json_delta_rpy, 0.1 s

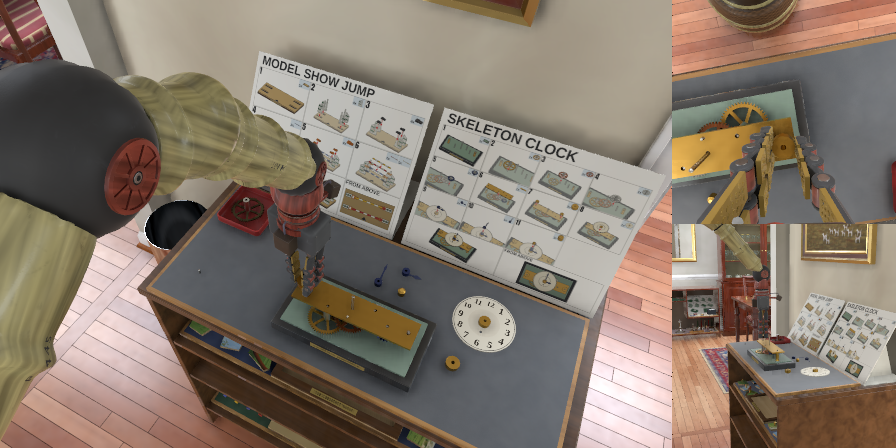R 645 47 118, 1 0 -100, 16 99 0, 23. Base. Camera 200 -225 895, 58 27 -77, 44 -90 1

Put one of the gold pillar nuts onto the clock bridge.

{"arm": {"position": {"x": 0.2, "y": -0.1, "z": -1.3}, "grip": 0.10}}
